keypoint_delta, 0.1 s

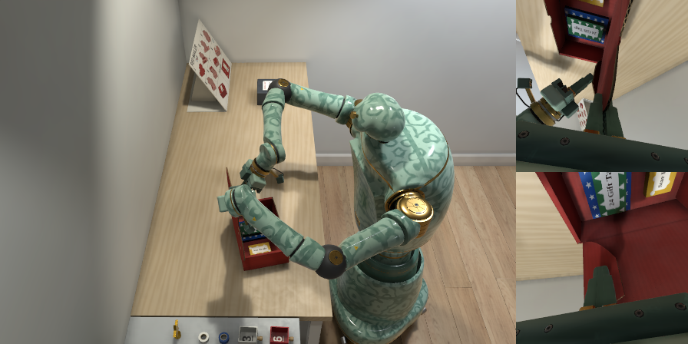R -84 1215 1105, -56 82 -11, 21 1 -98, 0. L -90 1108 976, -14 75 65, -98 1 -21, 2. Base. Camera 1389, -1 71 71, 100 2 0

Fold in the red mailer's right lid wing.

R493500495499500498499499498 L500500501505500502496500500 B500500500
